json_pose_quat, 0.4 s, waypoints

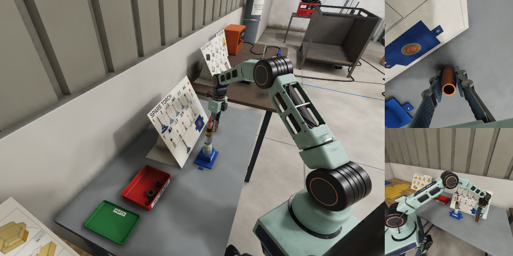R 652 -70 33, 1 0 -100, 39 -92 0, 26. Base. Camera -54 491 721, 68 -40 -62, -49 -87 3
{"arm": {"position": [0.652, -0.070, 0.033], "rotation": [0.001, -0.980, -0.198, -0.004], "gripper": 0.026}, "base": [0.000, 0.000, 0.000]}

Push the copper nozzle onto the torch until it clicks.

{"arm": {"position": [0.644, -0.064, 0.188], "gripper": 0.017}}
